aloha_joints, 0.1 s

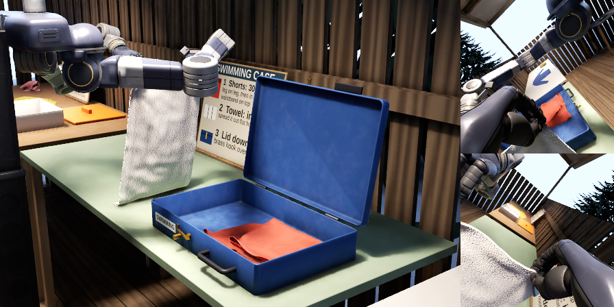R joints 38 88 -80 79 -49 55 128, 530 -9 394, 6 42 -91, 13 90 42, 0, tips 16 47 121, 22 59 126, 4 51 122, -13 51 122, -28 53 109. L joints 48 68 -62 123 107 -66 -20, 315 4 407, 0 -42 -91, 0 91 -42, 0, tips 14 -47 121, 23 -51 125, 4 -52 124, -12 -48 122, -28 -50 109. Torso joints 695. Base. Camera -512 -1679 716, 56 78 -28, 81 -59 -1
[0.846, 1.193, -1.079, 2.142, 1.862, -1.157, -0.352, 0.00, 0.014, -0.047, 0.121, 0.023, -0.051, 0.125, 0.004, -0.052, 0.124, -0.012, -0.048, 0.122, -0.028, -0.050, 0.109, 0.657, 1.542, -1.389, 1.383, -0.855, 0.955, 2.240, 0.00, 0.016, 0.047, 0.121, 0.022, 0.059, 0.126, 0.004, 0.051, 0.122, -0.013, 0.051, 0.122, -0.028, 0.053, 0.109, 0.695, 0.000, 0.000, 0.000]

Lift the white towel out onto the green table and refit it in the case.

[0.843, 1.198, -1.074, 2.141, 1.864, -1.158, -0.348, 0.00, 0.019, -0.064, 0.112, 0.020, -0.040, 0.118, 0.004, -0.047, 0.122, -0.012, -0.049, 0.121, -0.028, -0.050, 0.109, 0.657, 1.542, -1.389, 1.385, -0.855, 0.954, 2.241, 0.00, 0.018, 0.064, 0.112, 0.020, 0.041, 0.119, 0.004, 0.050, 0.122, -0.013, 0.051, 0.122, -0.027, 0.054, 0.109, 0.695, 0.000, 0.000, 0.000]
